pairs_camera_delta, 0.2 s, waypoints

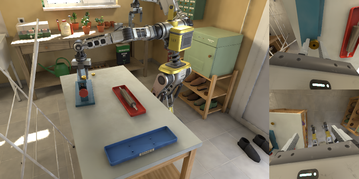R 12 -640 1679, 0 86 51, 76 -33 55, 110. L -328 -78 1160, 0 86 51, 100 -4 7, 30. Base. Camera 720, 0 -86 -51

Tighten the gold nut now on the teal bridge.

R: position x=+0 y=+0 z=+0 | L: position x=+0 y=+0 z=+0 rotation rx=-0.1 ry=+23.7 rz=+14.1 grip=-30 | base forward=+0 left=+0 turn_left=+0.0
